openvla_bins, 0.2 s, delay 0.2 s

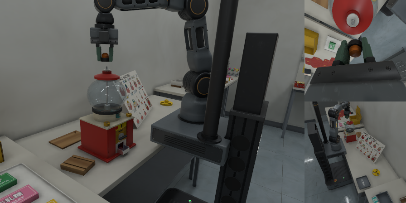R -176 -163 741, -5 96 29, 99 0 15, 31. Base. Camera 464, 5 -96 -29

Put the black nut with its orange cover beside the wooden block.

129 154 116 127 156 136 0 128 128 128
